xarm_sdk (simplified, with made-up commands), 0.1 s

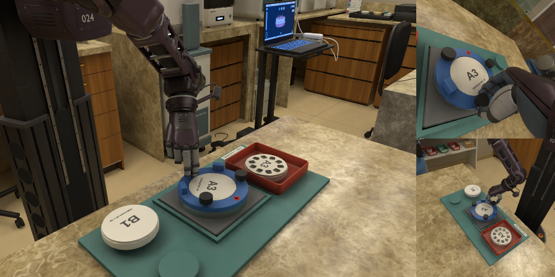R 440 -154 64, -1 2 -100, 47 -88 -2, 16, tips 10 24 104, 20 53 105, 5 51 105, -8 35 48, -18 35 43. Base. Camera 699 -678 427, -34 82 -45, 92 39 0
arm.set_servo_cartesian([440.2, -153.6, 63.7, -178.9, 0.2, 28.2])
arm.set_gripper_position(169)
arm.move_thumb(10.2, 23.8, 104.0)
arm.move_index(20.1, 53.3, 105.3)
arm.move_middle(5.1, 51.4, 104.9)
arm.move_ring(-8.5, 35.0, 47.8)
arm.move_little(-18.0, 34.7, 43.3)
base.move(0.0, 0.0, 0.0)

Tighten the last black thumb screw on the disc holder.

arm.set_servo_cartesian([443.4, -153.0, 65.5, -179.3, 0.1, 6.2])
arm.set_gripper_position(8)
arm.move_thumb(18.2, 46.8, 95.0)
arm.move_index(18.1, 40.3, 100.3)
arm.move_middle(5.1, 43.4, 100.9)
arm.move_ring(-8.8, 35.2, 47.4)
arm.move_little(-17.8, 35.2, 42.6)
base.move(0.1, -0.1, 0.0)
